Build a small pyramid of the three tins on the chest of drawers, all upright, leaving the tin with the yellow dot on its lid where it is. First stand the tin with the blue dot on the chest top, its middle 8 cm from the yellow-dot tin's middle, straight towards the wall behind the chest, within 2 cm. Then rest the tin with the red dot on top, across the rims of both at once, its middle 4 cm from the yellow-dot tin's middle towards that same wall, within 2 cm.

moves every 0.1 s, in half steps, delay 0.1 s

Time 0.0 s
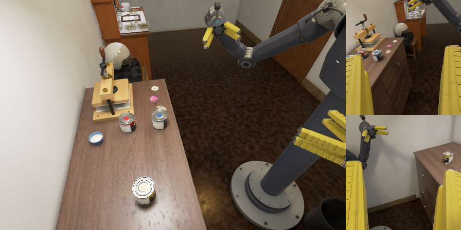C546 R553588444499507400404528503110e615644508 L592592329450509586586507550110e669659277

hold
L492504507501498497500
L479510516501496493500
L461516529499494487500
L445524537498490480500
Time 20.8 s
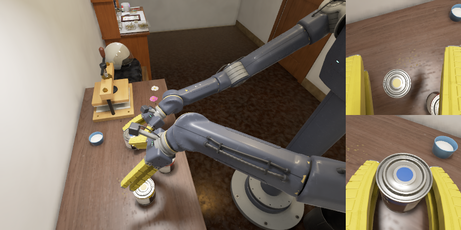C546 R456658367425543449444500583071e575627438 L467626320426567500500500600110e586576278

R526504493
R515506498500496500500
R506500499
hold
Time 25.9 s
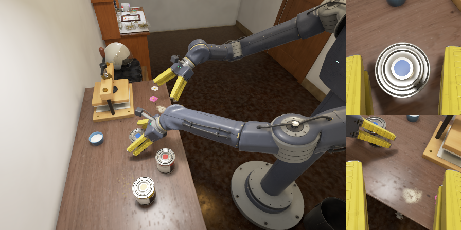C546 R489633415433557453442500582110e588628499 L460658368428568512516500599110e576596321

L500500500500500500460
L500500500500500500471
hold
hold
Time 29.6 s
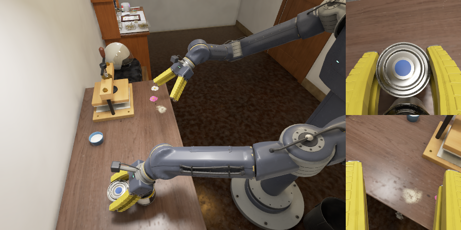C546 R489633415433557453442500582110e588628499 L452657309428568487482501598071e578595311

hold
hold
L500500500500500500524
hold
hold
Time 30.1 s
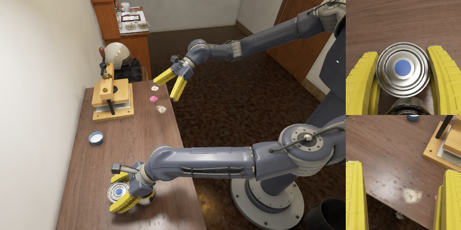C546 R489633415433557453442500582110e588628499 L452658309428568487482500598071e578595311

hold
hold
hold
hold
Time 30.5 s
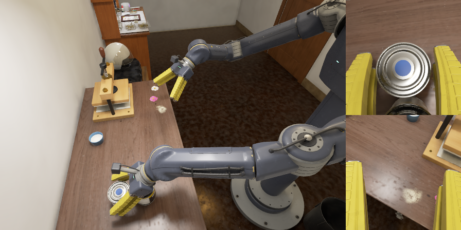C546 R489633415433557453442500582110e588628499 L452658309428568487482500598095e578595311

hold
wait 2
L505484502500500500514
L515464503
L527442503501500497500
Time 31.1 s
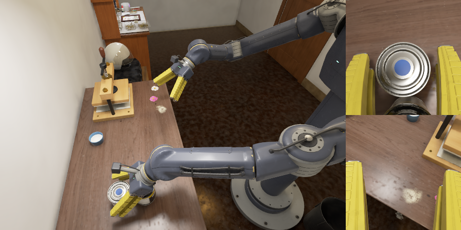C546 R489633415433557453442500582110e588628498 L452657309428568486482500598096e578595309

L541432512501502493500
L555426524502506487500
L572434535504510482500
L584454549503512477500e517438440
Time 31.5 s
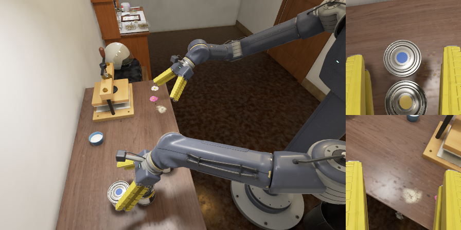C546 R489633415433557453442500582110e588628499 L460643312430571488483501599110e581585291

L590474560503512476500
L591492566503510476500
L590500567503510477500
L591504569503510477500
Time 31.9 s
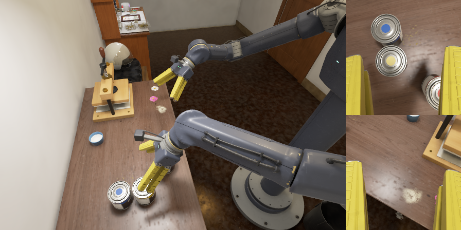C546 R489633415433557453442500582110e588628499 L479637323441580494491501600110e585574280

L590506567502510478500
L578510562502510478500
L563514552502508483500
L537522534500506488500
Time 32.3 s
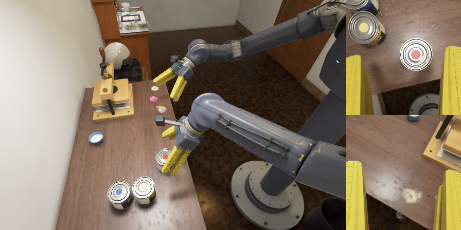C546 R489633415433557453442500582110e588628499 L497638337452588498498501600110e586570278

L513524520
L500518509
L501508502502500499500
L502500499
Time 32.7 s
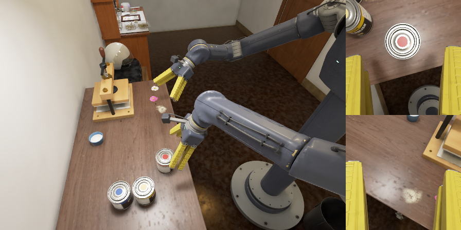C546 R489633415433557453442500582110e588628499 L501642342456590500501501600110e585572280

hold
hold
hold
L491516500
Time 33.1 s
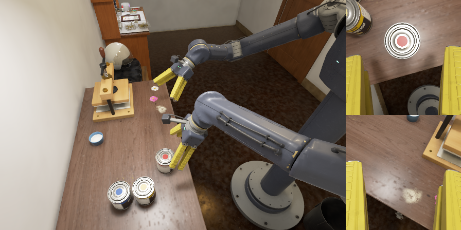C546 R489633415433557453442500582110e588628499 L502642342457590500501500600110e585572280

L481536499
L470558500
L466570501
L469566501
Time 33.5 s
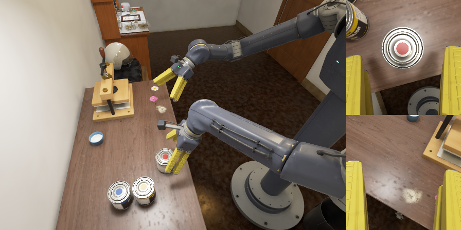C546 R489633415433557453443500582110e588628499 L497651342457590500501500600110e584577283

L475554500
L482536501
L487524501
L493512499
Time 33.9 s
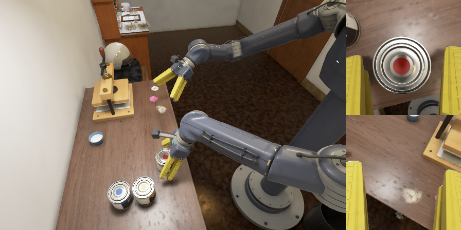C546 R489633415433557453443500582110e588628498 L492661342457590500501500600110e582585289

hold
hold
L500498500501500502460
L500500500501500502460
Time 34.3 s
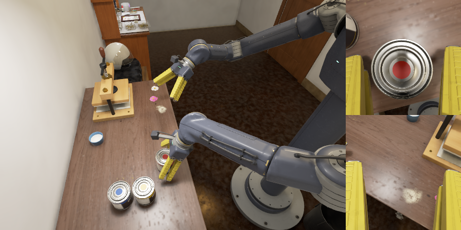C546 R489633415433557453442500582110e588628499 L492662342457590500501500600110e582586290

L500500500500500500460
hold
hold
L500500500500500500460
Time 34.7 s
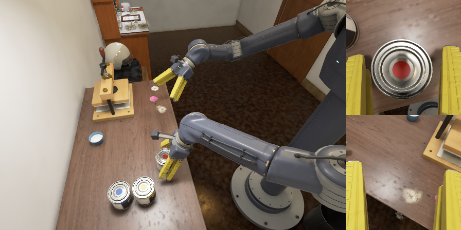C546 R489633415433557453442500582110e588628499 L492662342456590501501500600101e582586289

L500500500500500500466
hold
hold
hold
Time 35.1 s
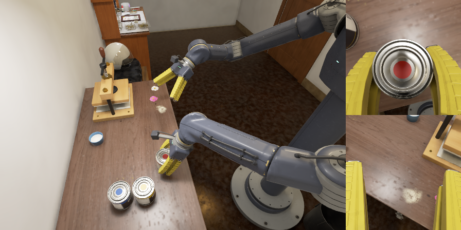C546 R489633415433557453442500582110e588628499 L492662342456590500501500600068e582586290

hold
hold
L500484500
L499464498
L494438494500498500500
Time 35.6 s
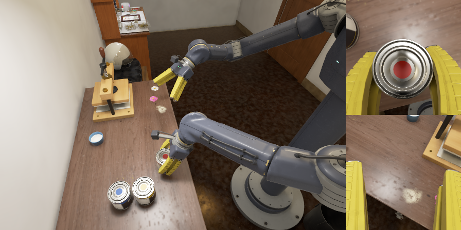C546 R489633415433557453442500582110e588628499 L492661342457590500501500600068e582586289

L490424487500496500500
L477418471500494500500
L466422455500494500500
L454434438500492500500
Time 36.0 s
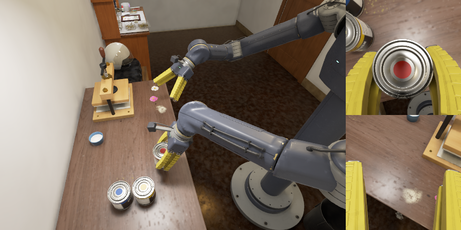C546 R489633415433557453442500582110e588628499 L489647339456590499498500600068e582577287

L447448429500492500500
L441460423498492501500
L441468423499492503500
L448480431499494503500
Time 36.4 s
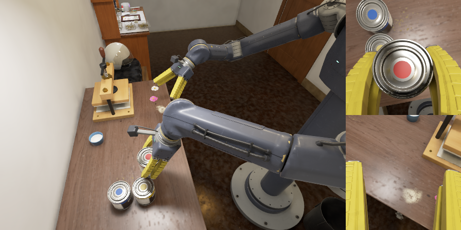C546 R489633415433557453443500582110e588628499 L478635324457590497493500600068e581571288

L458490441
L472506463
L485516481
L494514494
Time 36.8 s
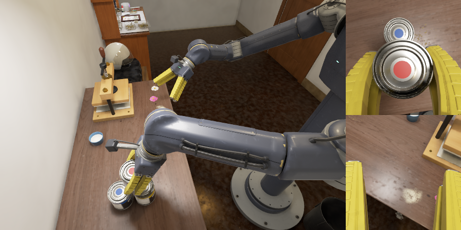C546 R489633415433557453443500582110e588628498 L469633312456590496490499600068e578571294

hold
hold
hold
L488514500
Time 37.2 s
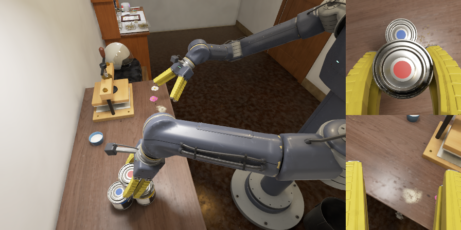C546 R489633415433557453442500582110e588628499 L468635311456590496490500600068e578573295

L480528497501498497500
L479538500
L486532499
L492524498
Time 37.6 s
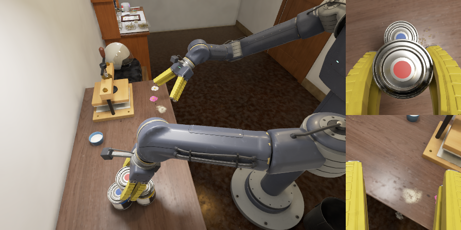C546 R489633415433557453443500582110e588628499 L465640311457590496490499599068e576576304

L496516500
hold
hold
L500500500
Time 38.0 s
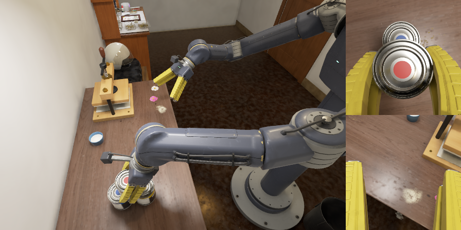C546 R489633415433557453442500582110e588628498 L464644311457590495490500599068e575579308

hold
L500502500500500500525
hold
hold
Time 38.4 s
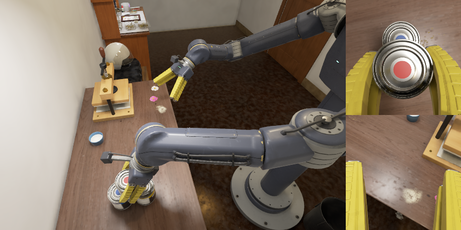C546 R489633415433557453442500582110e588628499 L464644311457590496490500599068e575579308

hold
hold
hold
L500496500500500500514
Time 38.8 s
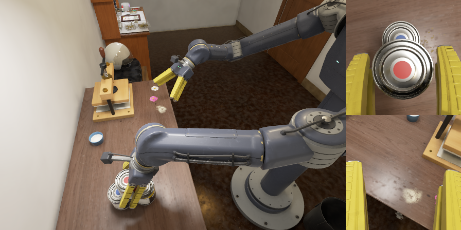C546 R489633415433557453442500582110e588628499 L464644311457590496490500599096e575579308

L507480501
L519458501
L532432500
L541416504
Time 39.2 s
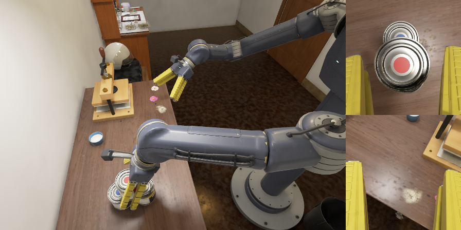C546 R489633415433557453442500582110e588628499 L466640311457590495489500599110e576576302

L547406506
L546408504
L538424502502500499500
L527444503
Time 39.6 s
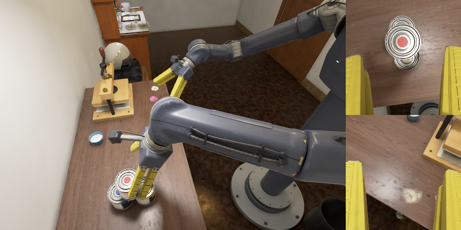C546 R489633415433557453442500582110e588628499 L475621312456590495489500599110e582563286

L514472501
L504490500
hold
hold
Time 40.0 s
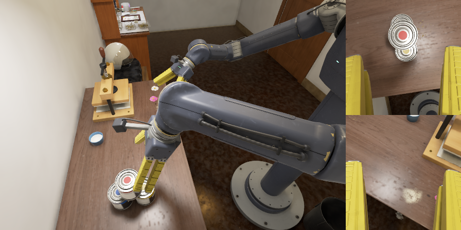C546 R489633415433557453442500582110e588628499 L479614312456590495489500599110e584558281

hold
hold
hold
hold
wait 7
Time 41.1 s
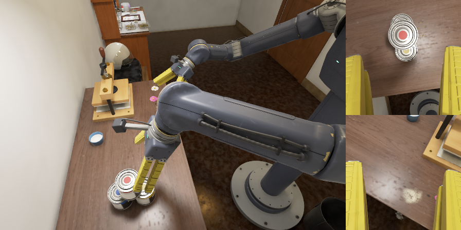C546 R489633415433557453442500582110e588628499 L479614312457590496489500599110e584558282

hold
hold
hold
hold
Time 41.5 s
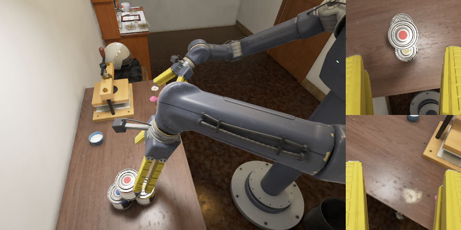C546 R489633415433557453442500582110e588628499 L479614312457590496489500599110e584558282

done
